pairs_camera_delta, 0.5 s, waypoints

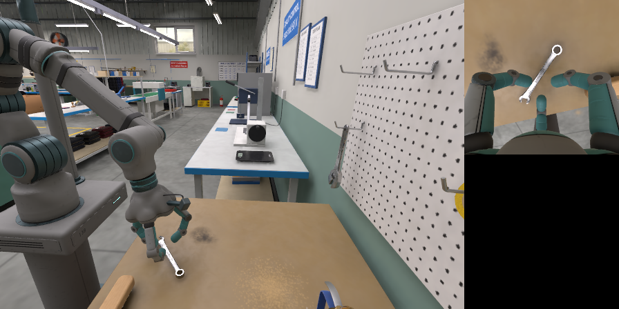R -179 246 584, 16 94 31, -78 31 -54, 41, tips 0 -31 161, 26 15 161, -27 15 161. Camera 467, 1 -94 -34

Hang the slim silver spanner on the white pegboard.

position x=-2 y=+39 z=+18 rotation rx=+1.6 ry=-1.5 rz=+9.4 grip=+1 thumb thumb_x=+0 thumb_y=+0 thumb_z=+0 index index_x=+0 index_y=+0 index_z=+0 middle middle_x=+0 middle_y=+0 middle_z=+0
